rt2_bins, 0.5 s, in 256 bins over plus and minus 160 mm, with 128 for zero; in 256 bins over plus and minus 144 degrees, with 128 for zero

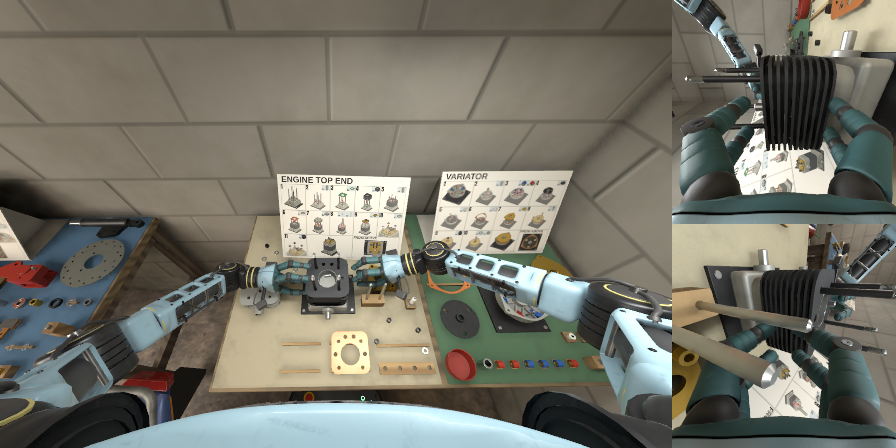R 419 -67 915, 0 88 -47, 0 47 88, 16, tips 18 -16 131, 19 16 131, -19 16 131, -19 -16 131. L 407 86 915, -1 -100 -7, 0 7 -100, 80, tips 19 53 130, 19 -42 131, -19 -43 131, -19 54 130. Base. Head 0 52. Camera 130 1 1526, 62 0 -79, 0 -100 0

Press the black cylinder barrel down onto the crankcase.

0 128 128 130 136 128 128 4 128 93 128 128 165 128 128 165 128 128 90 128 128 144 122 127 128 128 83 129 132 128 128 126 128 128 126 128 128 131 128 128 128 128 128 128
